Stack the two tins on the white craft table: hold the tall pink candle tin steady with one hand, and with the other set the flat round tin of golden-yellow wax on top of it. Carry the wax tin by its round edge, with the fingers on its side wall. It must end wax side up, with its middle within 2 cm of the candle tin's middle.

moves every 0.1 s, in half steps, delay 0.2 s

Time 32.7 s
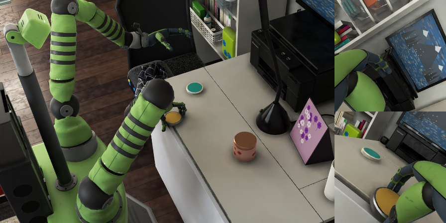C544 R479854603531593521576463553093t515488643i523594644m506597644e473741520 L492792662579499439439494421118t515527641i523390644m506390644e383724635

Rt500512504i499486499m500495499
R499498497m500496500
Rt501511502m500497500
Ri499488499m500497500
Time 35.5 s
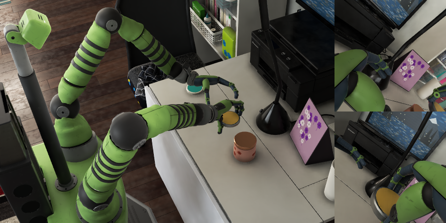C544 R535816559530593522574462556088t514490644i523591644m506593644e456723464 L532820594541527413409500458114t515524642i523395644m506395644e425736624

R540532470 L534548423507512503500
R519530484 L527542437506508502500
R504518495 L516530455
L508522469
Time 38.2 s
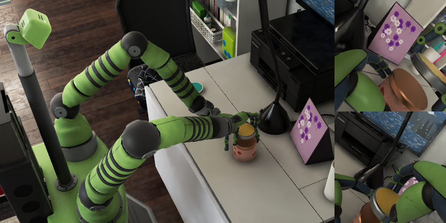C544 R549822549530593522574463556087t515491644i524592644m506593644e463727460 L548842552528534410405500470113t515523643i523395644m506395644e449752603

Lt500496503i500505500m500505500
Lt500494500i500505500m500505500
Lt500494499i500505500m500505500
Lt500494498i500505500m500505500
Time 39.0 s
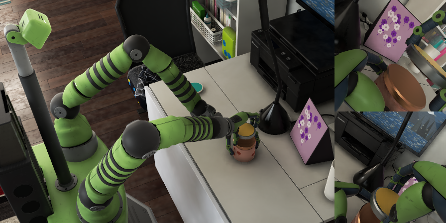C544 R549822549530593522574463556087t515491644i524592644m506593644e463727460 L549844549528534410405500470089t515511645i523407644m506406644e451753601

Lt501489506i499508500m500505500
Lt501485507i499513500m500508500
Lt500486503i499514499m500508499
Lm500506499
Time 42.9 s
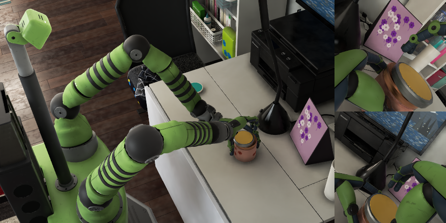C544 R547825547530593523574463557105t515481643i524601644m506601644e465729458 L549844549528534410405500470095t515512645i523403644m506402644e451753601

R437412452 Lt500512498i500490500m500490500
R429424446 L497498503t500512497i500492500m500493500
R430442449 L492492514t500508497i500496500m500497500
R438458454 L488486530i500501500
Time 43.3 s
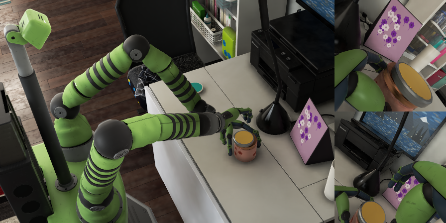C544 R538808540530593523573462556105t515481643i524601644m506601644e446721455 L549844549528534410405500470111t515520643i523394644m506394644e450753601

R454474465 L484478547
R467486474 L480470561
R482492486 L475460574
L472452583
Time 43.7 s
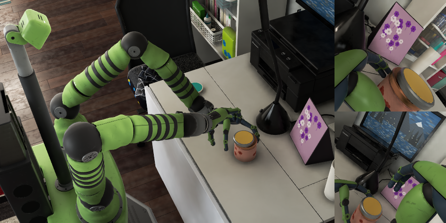C544 R528801533530593523573462556105t515481643i524601644m506601644e427717452 L548842553529534411405500470117t515525642i523393644m506393644e449752604

L472446583
L473446580
L478450567
L481456555
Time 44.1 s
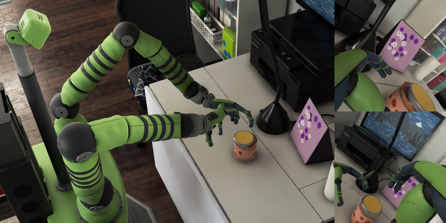C544 R526800531530593523574463556105t515481643i524601644m506601644e423717451 L543833569529534411405500469116t515525642i523394644m506393644e441746612

L485466537
L490474526
L494486515
hold
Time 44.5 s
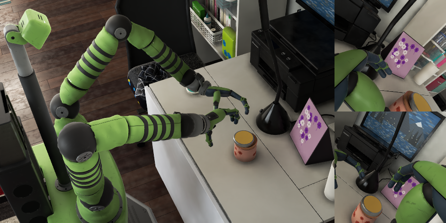C544 R526800531530593523574463556105t515481643i524601644m506601644e423717451 L540825579529534411405500470116t515525642i523394644m506393644e434741618

hold
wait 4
L499498497
hold
hold
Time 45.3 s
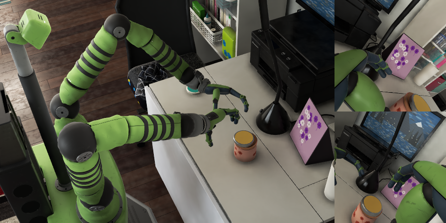C544 R526800531530593523574463557105t515481643i524601644m506601644e423717451 L539824580528534411405500470116t515525642i523394644m506393644e433740619

hold
L492496514504502500500t500495501i500502500m500502500
L487492534509504499500t500490503i500508500m500508500
L479486558517506500500t500488503i500512500m500512500
L473482575523510502500t500488500i500512500m500512500e471482512
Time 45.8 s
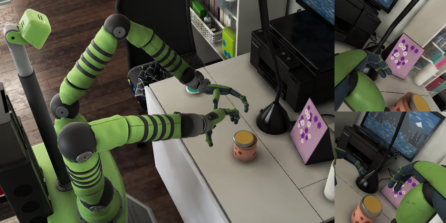C544 R526800531530593523574463556105t515481643i524601644m506601644e423717451 L539824580528535411405500470115t515524642i523394644m506393644e433740619

L469480591529512503500i500512500m500512500e468480511
L466482603535514503500t500496499i500512500m500512500e468480511
L466484605540514503500t500494501i500512500m500512500e470482510
L466484605540516503500i500511500m500512500e476486508
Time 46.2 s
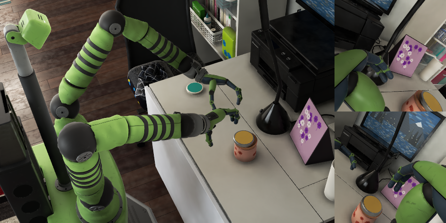C544 R526800531530593523574463556105t515481643i524601644m506601644e423717451 L536823591524545414403503474088t515510644i523407644m506406644e428737621

L468488599540516503500t500491499i500505500m500505500
L469492595542516503500t500494500i500504500m500505500
L470494593542516503500t499491501
L471496592542516503500t500498501i500504500
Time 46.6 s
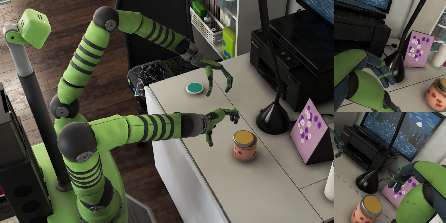C544 R526800531530593523574463556105t515481643i524601644m506601644e423717451 L528821613514567427401506486066t515504645i523422644m506422644e423734623

L472500594540514503500t500499500i500501500
L471502592540514503500t500498501i500501500e501500498
L470508593540516503500t500492501i499503499m500502499
L470514593542516503500t500499500i500499500m499500500
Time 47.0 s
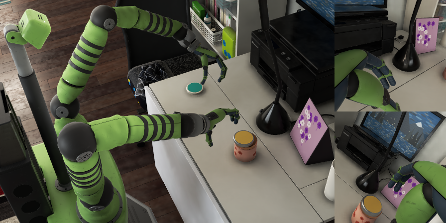C544 R526800531530593523574463556105t515481643i524601644m506601644e423717451 L523822632507584446400507498058t515498645i523425644m506424644e421733624

L468524599542516503500t500499500i500500499m500501500
L466534598540514503500i500498500m500499500
L465552589538514502500i500499500
L467568573533512502500e515516512
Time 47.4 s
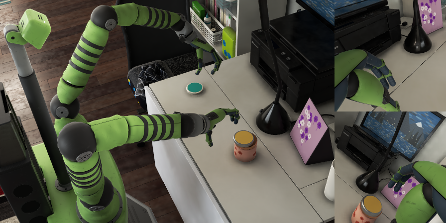C544 R526800531530593523574463556105t515481643i524601644m506601644e423717451 L517825651501595469400504509055t515495646i523425644m506425644e421734624

L474576546523508502500
L480576522513504501500
L487564506
L493550495
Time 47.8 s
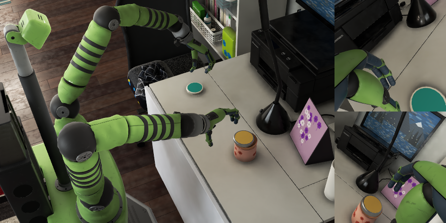C544 R526800531530593523574463556105t515481643i524601644m506601644e423717451 L511837666498599489401500517055t515495646i523425644m506424643e423736627

L497534492
L495526490
L494514483
L494506472
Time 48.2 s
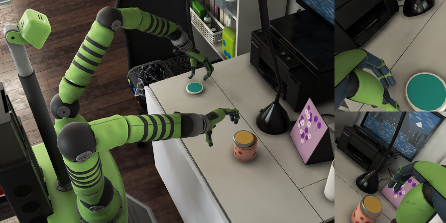C544 R526800531530593523574463557105t515481643i524601644m506601644e423717451 L510847666498600491402500517055t515495646i523425644m506424643e425739630

L493498463
L492498460
L491496462
L494498461e497486481
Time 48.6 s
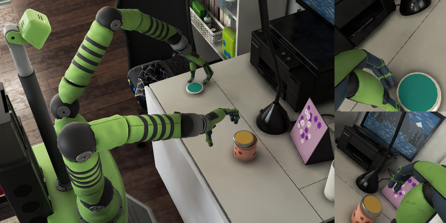C544 R526800531530593523574463556105t515481643i524601644m506601644e423717451 L509850662498600491402500517055t515495646i523425644m506424643e424738630

L493498463
L491498462
L493498463
L493496469t500500499
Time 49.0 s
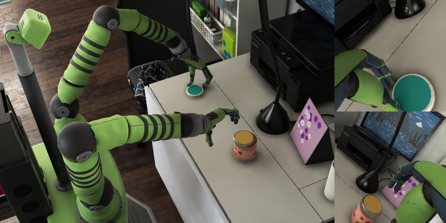C544 R526800531530593523574463556105t515481643i524601644m506601644e423717451 L508849655498600491402500517055t515495646i523424644m506424643e422735627

L499484487
L502468507
L506444524t500501500
L506428528
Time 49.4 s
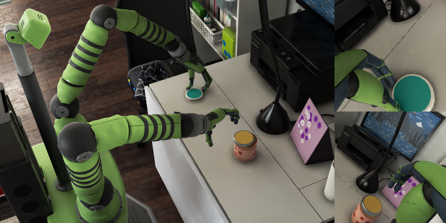C544 R526800531530593523574463557105t515481643i524601644m506601644e423717451 L507849650498600491402500517055t515494646i523424644m506424643e421733625

L508410529
L506404528e486486482
L506408524
L503422519
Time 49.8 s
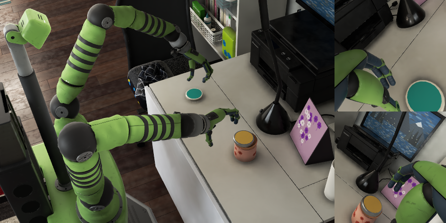C544 R526800531530593523574463556105t515481643i524601644m506601644e423717451 L508837655498600491402500517055t515494646i523424644m506424643e418731623

L502442511
L501460509
L499476504
hold
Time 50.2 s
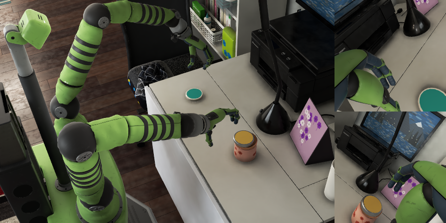C544 R526800531530593523574463556105t515481643i524601644m506601644e423717451 L509823658498600491402500517055t515495646i523424644m506424643e415729621

L498496499
hold
hold
hold
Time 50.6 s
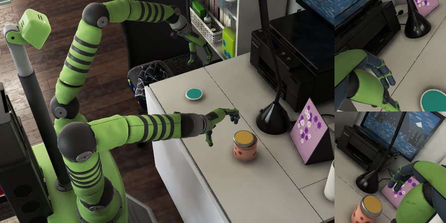C544 R526800531530593523574463556105t515481643i524601644m506601644e423717451 L509819659498600491402500517055t515495646i523424644m506424643e415728621

hold
hold
hold
hold
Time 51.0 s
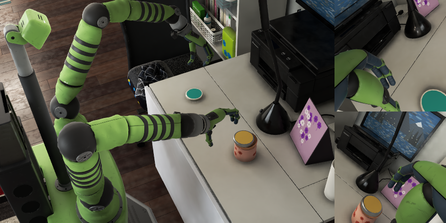C544 R526800531530593523574463556105t515481643i524601644m506601644e423717451 L509819659498600491402500517055t515495646i523424644m506424643e415728621

hold
hold
hold
hold
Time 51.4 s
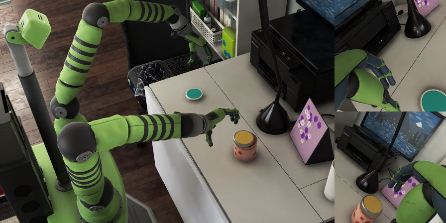C544 R526800531530593523574463556105t515481643i524601644m506601644e423717451 L509819659498600491402500517055t515495646i523424644m506424643e415728621

done
